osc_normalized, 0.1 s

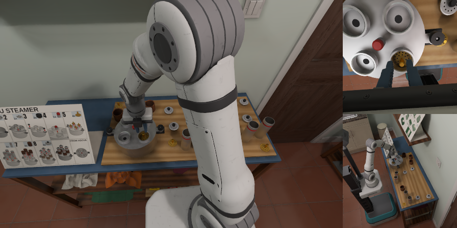R 417 233 163, 1 0 -100, -4 -100 0, 24. Base. Camera -1 142 753, 64 -6 -77, -10 -100 0

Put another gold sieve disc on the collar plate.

[0.119, 0.066, 0.014, 0.000, 0.000, 0.000, 0.56, 0.000, 0.000, 0.000]
